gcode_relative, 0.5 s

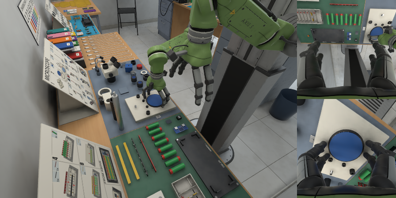R 366 -103 34, 0 0 -100, -50 87 0, 97, tips 19 -57 147, 18 56 147, -18 55 147, -18 -56 146. L 369 121 298, 0 0 -100, 0 -100 0, 126, tips 18 74 147, 18 -74 147, -18 -74 147, -18 74 147. Base. Camera 649 419 614, -30 -65 -70, -91 42 0

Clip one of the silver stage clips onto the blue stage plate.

T1 G91 G1 X2.3 Y-5.4 Z23.6 A0.0 B0.0 C0.0 S69.9
T1 M100 (thumb) 0.2 13.5 0.0
T1 M100 (index) 0.0 -15.2 0.1
T1 M100 (middle) 0.0 -14.0 0.0
T1 M100 (ring) 0.0 15.3 0.1
